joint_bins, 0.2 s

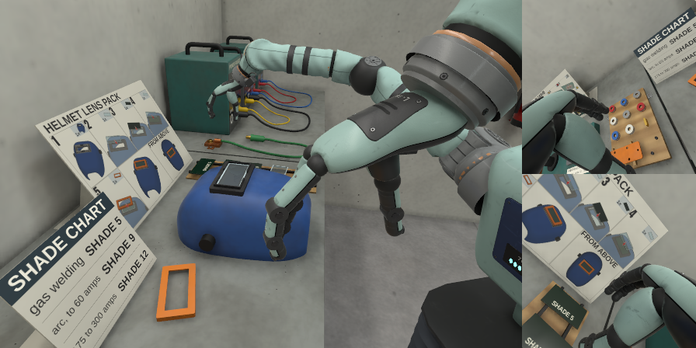R joints -53 121 55 49 134 -64 17, 520 -679 190, 2 -1 -100, 91 -42 2, 59, tips 13 4 105, 18 75 106, 3 76 105. L joints 130 54 -67 98 131 -121 114, 496 53 338, 0 0 -100, -100 0 0, 81, tips 13 10 103, 18 -89 104, 3 -90 105. Torso joints 168. Base. Camera 598 237 497, -18 -86 -48, -98 19 3

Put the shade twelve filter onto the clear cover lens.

129 126 94 147 134 168 119 187 128 128 128 128 128 128 128 128 128 129 128 128 128 128 128 128 255 128 128 128 128 128 128 128 128 128 128 128 128 128
